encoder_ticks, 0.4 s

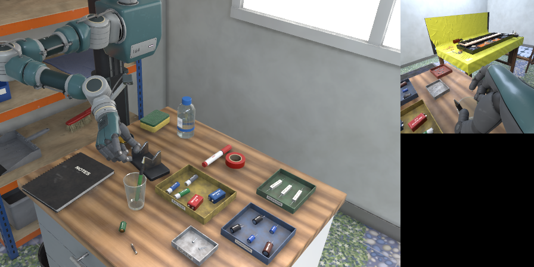R joints 76 89 -81 110 -151 47 -61, 584 -451 140, 68 20 -70, 49 -84 23, 24, tips 16 20 106, 17 74 107, 6 44 75, -10 40 66, -22 39 60. Torso joints 674. Camera 1217 -978 753, -53 65 -55, 76 65 5
2915,3058,1126,3303,325,2583,1359,24,16,20,106,17,74,107,6,44,75,-10,40,66,-22,39,60,674

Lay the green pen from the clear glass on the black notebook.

2889,3020,1112,3275,273,2575,1407,18,16,24,106,17,68,107,6,44,75,-10,41,66,-21,39,60,674
